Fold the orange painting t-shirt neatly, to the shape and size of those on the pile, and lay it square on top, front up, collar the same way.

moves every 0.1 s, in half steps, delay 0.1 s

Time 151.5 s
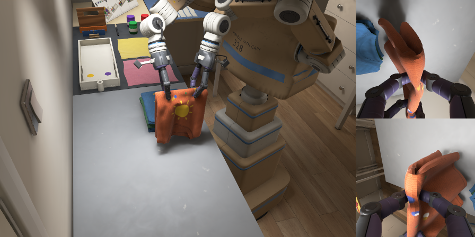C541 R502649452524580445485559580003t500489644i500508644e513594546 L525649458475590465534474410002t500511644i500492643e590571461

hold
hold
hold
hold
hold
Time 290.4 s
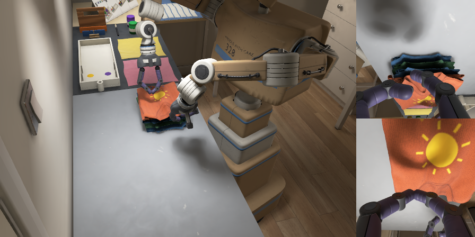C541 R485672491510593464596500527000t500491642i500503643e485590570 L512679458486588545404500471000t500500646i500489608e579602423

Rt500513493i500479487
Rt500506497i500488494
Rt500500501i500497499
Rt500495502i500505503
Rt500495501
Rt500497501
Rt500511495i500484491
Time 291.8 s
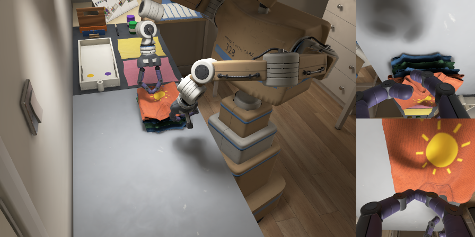C541 R485672491510593464596500527000t500492642i500503643e485590570 L512679458486588545404500471000t500500646i500489608e579602423

hold
Rt500504498i500493497
Rt500518492i500475485
Rt500527484i500464472
Rt500521488i500471479
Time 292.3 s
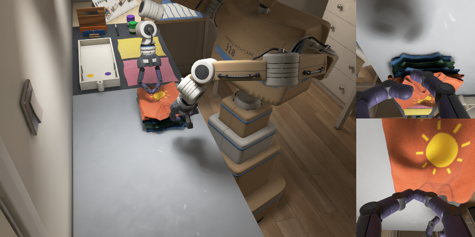C541 R485672491510593464596500527000t500492642i500503643e485590570 L512679458486588545404500471000t500500646i500489608e579602423

Rt500514492i500479486
Rt500507497i500488493
Rt500500499i500497499
Rt500495502i500505502
Rt500495501
Rt500497501
Rt500511495i500484491
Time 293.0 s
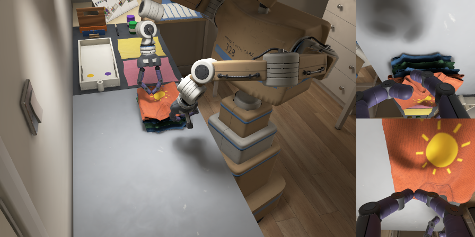C541 R485672491510593464596500527000t500489643i500505644e485590570 L512679458486588545404500471000t500500646i500489608e579602423

Rt500523488i500469479
Rt500525485i500467474
Rt500517491i500476484
Rt500510495i500484491
Rt500503498i500492496
Rt500497501i500502501
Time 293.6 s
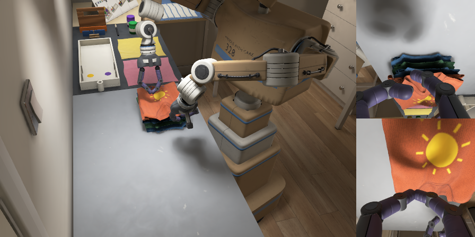C541 R485672491510593464596500527000t500492642i500503643e485590570 L512679458486588545404500471000t500500646i500489608e579602423

Rt500495502i500505503
hold
Rt500504498i500493497
Rt500517492i500476485
Rt500527484i500464472
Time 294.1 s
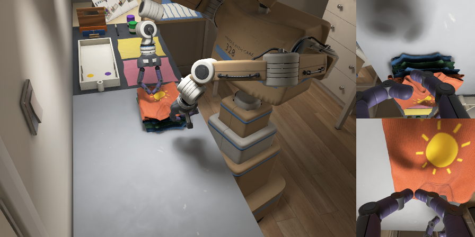C541 R485672491510593464596500527000t500490642i500504644e485590570 L512679458486588545404500471000t500500646i500489608e579602423

Rt500520489i500473480
Rt500512494i500481488
Rt500506497i500489494
Rt500499500i500498500
Rt500495501i500505502
Rt500495501
Rt500498501i500502501
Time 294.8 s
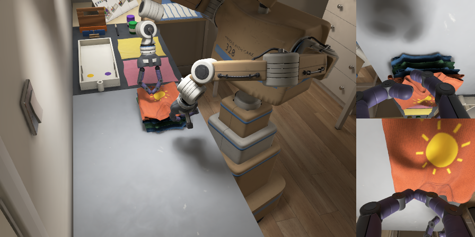C541 R485672491510593464596500527000t500490643i500504644e485590570 L512679458486588545404500471000t500500646i500489608e579602423

Rt500512495i500483491
Rt500524487i500468477
Rt500524486i500468475
Rt500516491i500476484
Rt500509495i500485491
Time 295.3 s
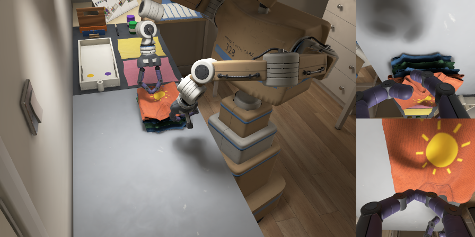C541 R485672491510593464596500527000t500492642i500502643e485590570 L512679458486588545404500471000t500500646i500489608e579602423

Rt500503498i500494497
Rt500496501i500503502
Rt500495502i500505503
hold
Rt500506498i500492496
Rt500519490i500474483
Rt500527484i500464472
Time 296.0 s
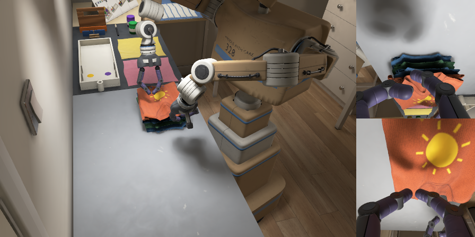C541 R485672491510593464596500527000t500489643i500506645e485590570 L512679458486588545404500471000t500500646i500489608e579602423

Rt500520489i500472480
Rt500513493i500480487
Rt500506497i500488494
Rt500499500i500498499
Rt500495502i500505503
Ri500505502
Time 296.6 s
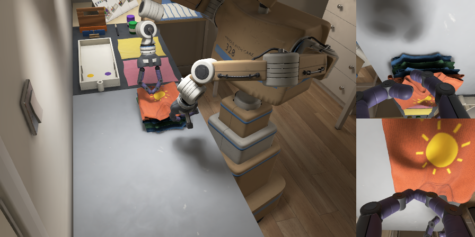C541 R485672491510593464596500527000t500490643i500504644e485590570 L512679458486588545404500471000t500500646i500489608e579602423

hold
Rt500511495i500484491
Rt500523487i500469478
Rt500525485i500466474
Rt500519489i500474481
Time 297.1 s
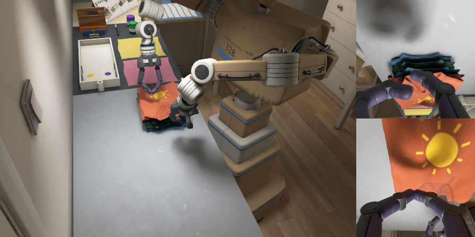C541 R485672491510593464596500527000t500492642i500503643e485590570 L512679458486588545404500471000t500500646i500489608e579602423

Rt500512493i500482488
Rt500505497i500490495
Rt500499500i500499500
Rt500495502i500505503
Ri500505503
Rt500499500i500501500
Rt500513493i500482489
Rt500524486i500467476
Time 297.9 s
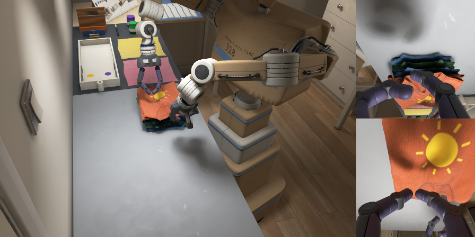C541 R485672491510593464596500527003t500488644i500507645e485590570 L512679458486588545404500471000t500500646i500489608e579602423

Rt500522487i500469477
Rt500515492i500478486
Rt500508496i500486492
Rt500502499i500495498
Rt500495502i500504503
Rt500495502i500506503
hold
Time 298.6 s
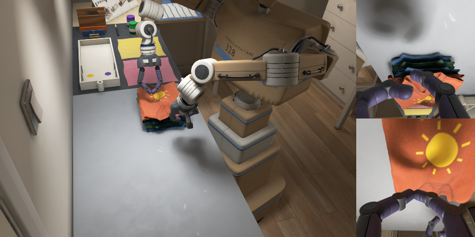C541 R485672491510593464596500527000t500490642i500504643e485590570 L512679458486588545404500471000t500500646i500489608e579602423

Rt500507497i500490495
Rt500520490i500473482
Rt500527485i500464473
Rt500519489i500473481
Rt500512493i500481488
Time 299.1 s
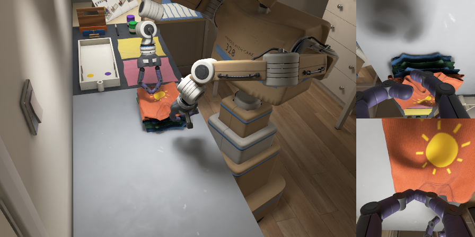C541 R485672491510593464596500527000t500493642i500503643e485590570 L512679458486588545404500471000t500500646i500489608e579602423

R500498500500498503500t500505497i500490495 L503498503
R492496497500488506500t500499500i500499500 L500494506500496500500
R482496495501478507500t500495502i500505503e509494480 L494490508499492499500
R479496495500472508500 L493488510499490499500
R479496495498472510500t500498501i500502501 L493490510499492501500
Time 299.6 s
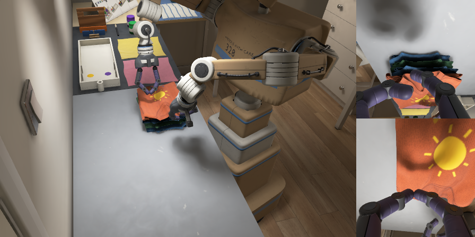C541 R482672490511593465593503537000t500489643i500505645e485589569 L511678459485588544406500467000t500500646i500489608e579602423

R480496494498472510500t500512494i500483490 L494492508499492501500
R479498495498472510500t500524487i500468477 L494492508500492500500
R480498494497472508500t500524486i500468475 L493492510500492500500
R482496495497472508500t500516491i500477484e498514486 L493492510500492500500
R483496497497472508500t500509495i500485491 L493492510500494500500
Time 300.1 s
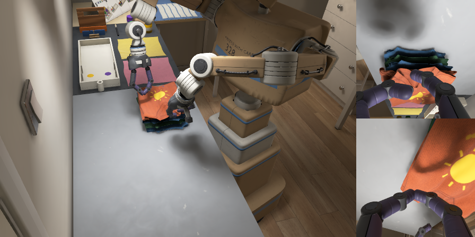C541 R477672489512593466581510557000t500493642i500503643e487589565 L509677461482589543408500461000t500500646i500489608e578601424

R483498497494472508500t500502498i500494497 L494492508501494501500
R483498497494472508500t500496501i500503502 L493492510501492501500
R486498497494474508500t500495502i500505503e496514487 L493494510500492500500
R487498498496474507500e496516487 L493494510500492500500
R486498497493472507500t500506498i500492496 L493496510500492500500
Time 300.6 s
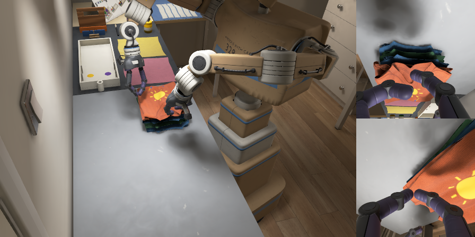C541 R472672487514593466562519576002t500488643i500506645e486591563 L506675463479588542411500455000t500500646i500489608e577601425

R487498495493470507500t500519491i500475484 L493496510500492500500
R489498494493470507500t500527484i500465472e499516484 L491494511500492500500
R492500491493470507500t500520488i500472479 L491496511499494501500
R490504490490468507500t500513493i500480488 L491498511499494501500
R490506487490466507500t500506497i500489494 L493498510500492500500
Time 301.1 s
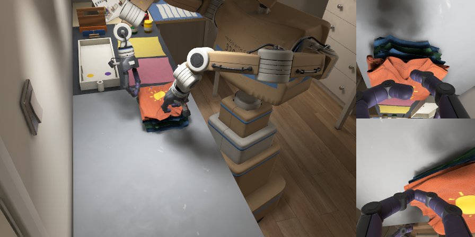C541 R469672486518592464541526588000t500493642i500503643e486594561 L503675466476589540414500449000t500500646i500489608e575601427

R490506487489466505500t500499500i500498500 L493498510500492500500
R493506484489466505500t500495502i500505503 L491498508501492501500
R493508487489468505500 L490498510501492501500
R495508486490470504500t500498500i500502500 L491498511500492500500
R496510487490474501500t500512494i500483490 L491498511500492500500
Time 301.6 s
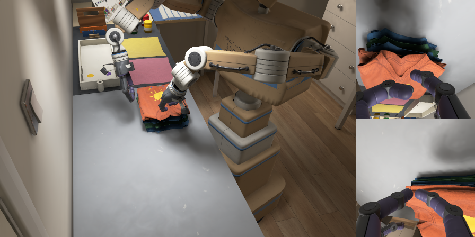C541 R466675482525589462511536593002t500488644i500506645e486598556 L500675468473588539418500443000t500500646i500489608e574602428

R497510489491478503500t500524487i500468477 L491498511500492500500
R499512490493480501500t500524486i500468476 L490500510500492500500
R500512492496484501500t500516491i500477484 L491502511499492501500
R502510493496488501500t500509495i500485491 L491502511499494501500
R504512496t500503498i500494497 L491500511500492500500
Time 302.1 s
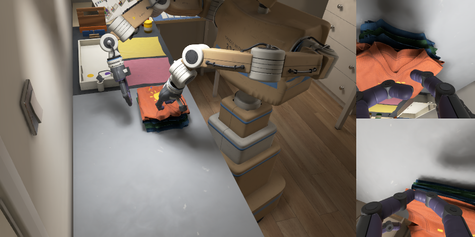C541 R464678478532587463491542590000t500492642i500503643e487605550 L497676471471588536422500437000t500500646i500489608e572603431

R504512499500496500500t500496501i500503502 L490500510500492500500
R504514499t500495502i500505503 L491502511500492500500
R504516499500498500500 L488504511501494501500
R504518499499498501500t500506498i500492496 L488502511501492501500
R506518500t500519491i500474484 L490502512499492501500
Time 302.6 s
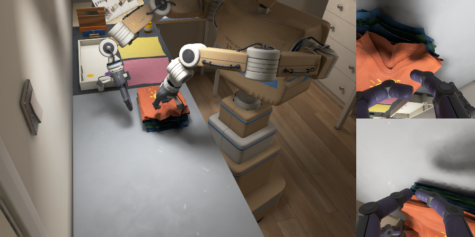C541 R465683477534587464488542590003t500487644i500507645e488609547 L493677473468588535426500432000t500500646i500489608e569604434

R506518500500498500500t500527484i500464472 L491504511499492501500
R506518503t500520488i500472479 L491504508500494500500
Rt500513493i500480487 L494502505500496500500
Rt500506497i500488494
R504496502t500499500i500498499
